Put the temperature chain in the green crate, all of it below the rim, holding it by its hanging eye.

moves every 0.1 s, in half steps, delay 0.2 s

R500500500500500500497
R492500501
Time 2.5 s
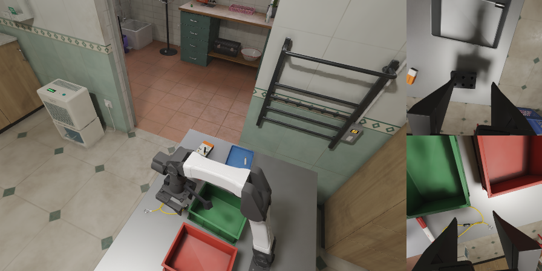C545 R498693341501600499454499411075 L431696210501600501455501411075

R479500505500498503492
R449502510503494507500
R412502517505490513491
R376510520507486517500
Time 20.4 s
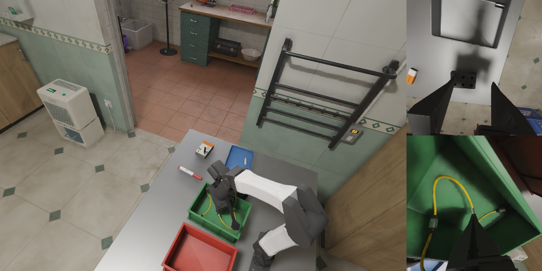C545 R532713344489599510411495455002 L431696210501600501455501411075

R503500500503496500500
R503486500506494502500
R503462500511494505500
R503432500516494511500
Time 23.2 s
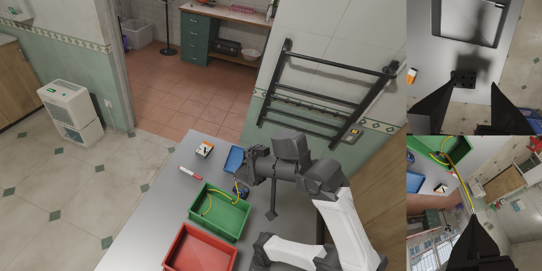C545 R533637340445564553421480442002 L431696210501600501455501411075

R501620506478502475500
R507636517477508474500
R513642526477514474500
R515646530477516474500
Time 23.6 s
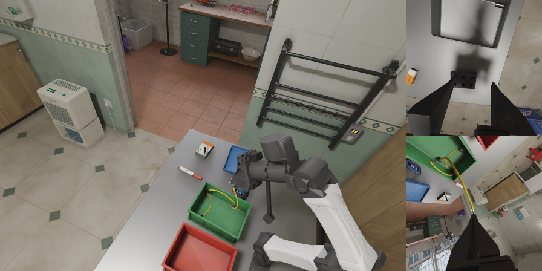C545 R533650339451574545420482443002 L431696210501600501455501411075

R511650530477514474500
R498654528477508474500
R486658524477502474500
R473658525477498474500
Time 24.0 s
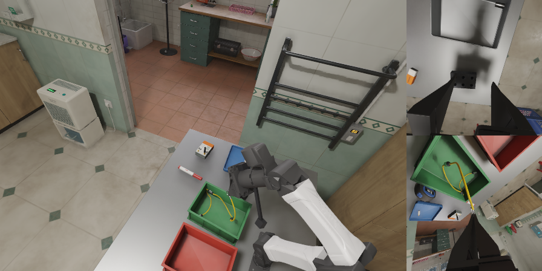C545 R536671340465587535414486451002 L431696210501600501455501411075

R464656524478494475500
R462646522482494477500
R465636522485496480500
R475616522489500485500
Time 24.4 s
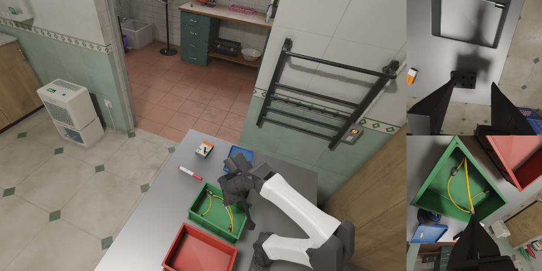C545 R535694341479596520413491451002 L431696210501600501455501411075

R482596522492502487500
R487572518496502492500
R490552515499502494500
R493534510
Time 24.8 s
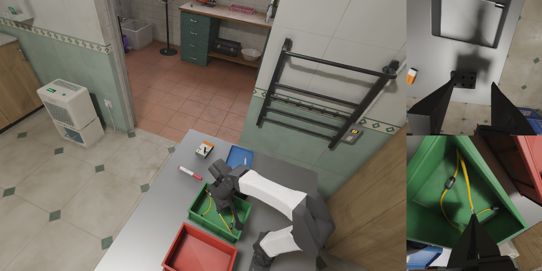C545 R532710343489599510414495450002 L431696210501600501455501411075

hold
hold
hold
hold
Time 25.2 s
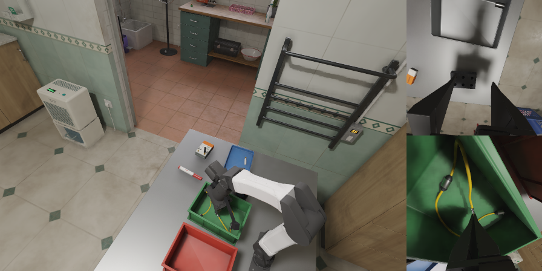C545 R531714344489599510414496450002 L431696210501600501455501411075

R503512500500502497500
hold
R503512500500502497530
hold
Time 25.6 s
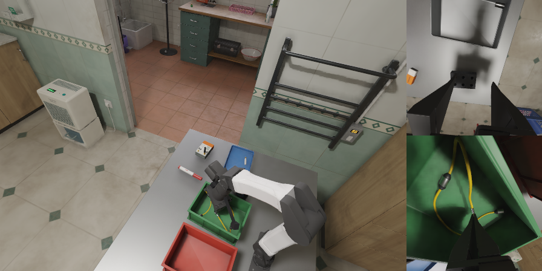C545 R531714344489599510414496450002 L431696210501600501455501411075

hold
hold
R501510498
R501500498
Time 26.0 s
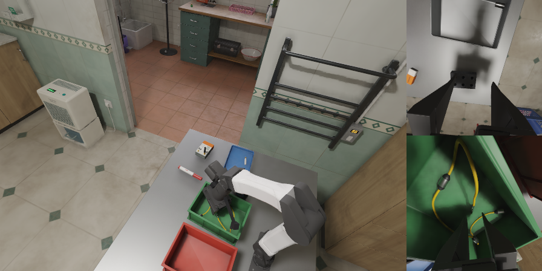C545 R531714345489599510414496450032 L431696210501600501455501411075

R501486498
R500460497
R500428497
R497390500
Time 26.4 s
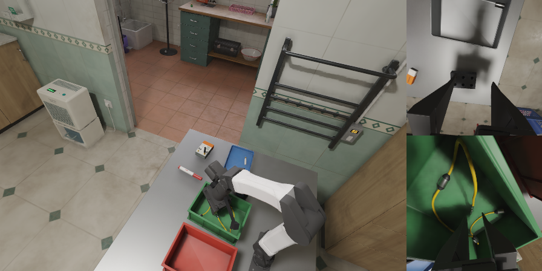C545 R531714344489599510414496450032 L431696210501600501455501411075

R496362502
R503356495
R510364485498502496540
R519392477495502494540
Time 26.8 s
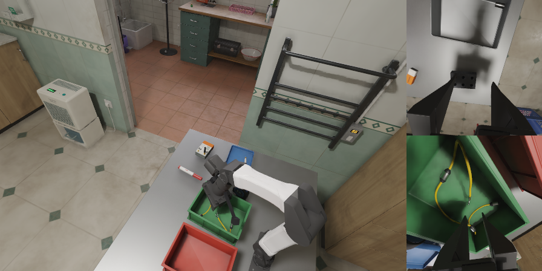C545 R529701346488599511414495450032 L431696210501600501455501411075

R524422473492502490528
R523450474
R518472478
R513484485496502495500
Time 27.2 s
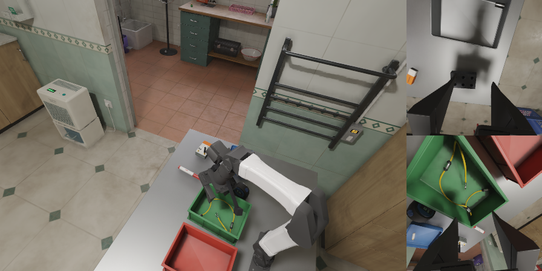C545 R529686346487598512414495450075 L431696210501600501455501411075

R507488490
hold
hold
hold
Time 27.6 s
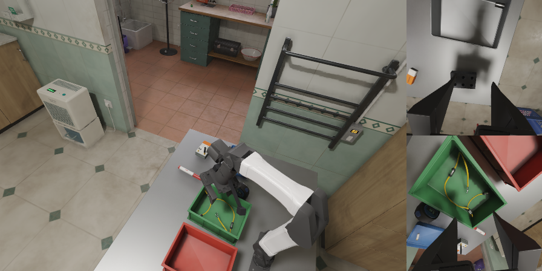C545 R530685344490599509414496450075 L431696210501600501455501411075

hold
hold
hold
hold
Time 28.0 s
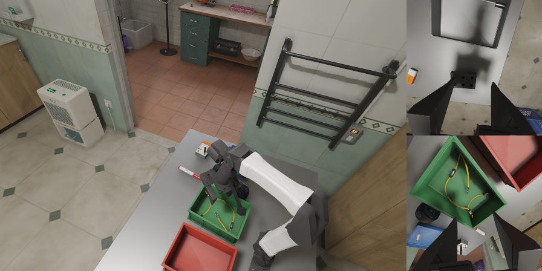C545 R531685344490599509414496450075 L431696210501600501455501411075

hold
hold
hold
hold
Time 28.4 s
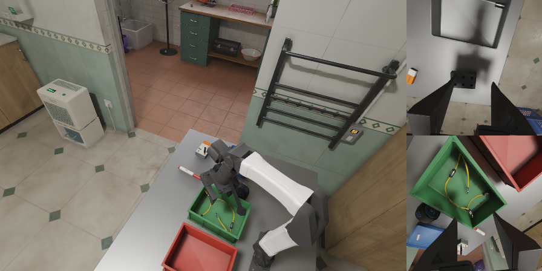C545 R531685344490599509414496450075 L431696210501600501455501411075

done
